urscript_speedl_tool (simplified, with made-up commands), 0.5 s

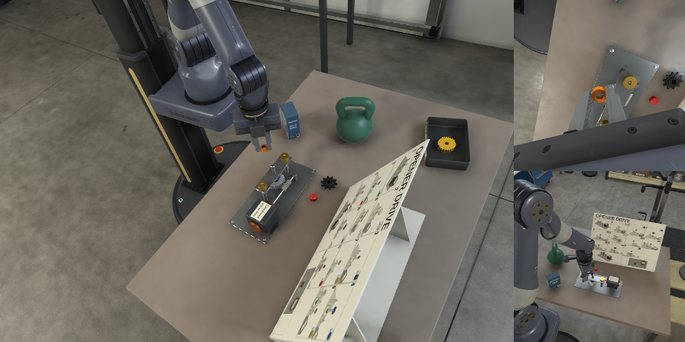R -99 689 636, 0 100 0, 100 0 4, 20. Base. Camera 1541, -13 77 62, 99 17 0

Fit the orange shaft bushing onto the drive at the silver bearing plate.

speedl(in_tool([-0.095, 0.030, 0.006, 0.00, -0.01, -0.54]), a=5)
rq_move(254)
set_base([0.000, 0.000, 0.000])
